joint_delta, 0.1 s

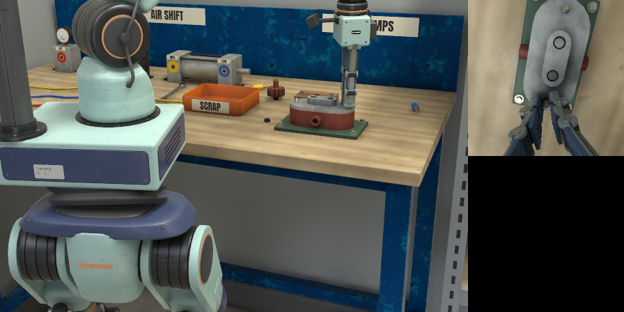R joints 51 36 0 94 0 50 28, 365 -412 78, 1 0 -100, 98 18 1, 12. Torso joints 358. Camera -1048 -367 487, 92 14 -36, 14 -99 -2

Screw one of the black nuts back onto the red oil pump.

R462502447496545503741488 T499
